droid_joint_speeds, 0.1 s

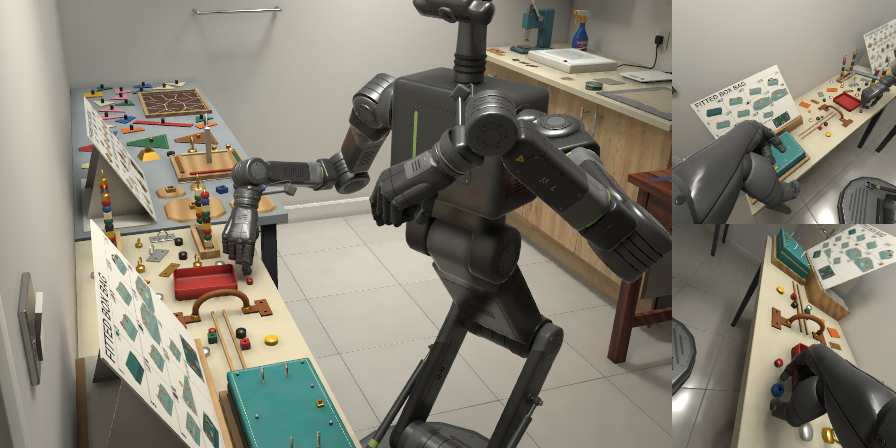R joints -25 34 30 118 68 -76 -46, 283 -385 22, 2 -3 -100, 77 64 0, 18, tips 15 24 124, 15 69 126, 6 44 74, -10 40 66, -21 39 60. L joints 75 52 -39 99 103 -91 15, 429 202 375, -27 -28 -92, -76 65 2, 29, tips 15 -16 124, 15 -78 125, 6 -44 74, -10 -41 66, -22 -39 59. Torso joints 344. Base. Camera 1232 872 826, -64 -65 -41, -71 70 1

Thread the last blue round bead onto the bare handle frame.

[0.00, -0.01, -0.02, -0.02, -0.01, 0.02, -0.02, 0.87, 0.000, 0.012, 0.000, 0.001, -0.016, 0.000, 0.000, 0.000, 0.000, 0.000, 0.000, 0.000, 0.000, 0.000, 0.000, 0.00, 0.00, 0.00, 0.00, 0.00, 0.00, 0.00, 0.69, 0.000, 0.000, 0.000, 0.000, 0.000, 0.000, 0.000, 0.000, 0.000, 0.000, 0.000, 0.000, 0.000, 0.000, 0.000, 0.000, 0.000, 0.000, 0.00]
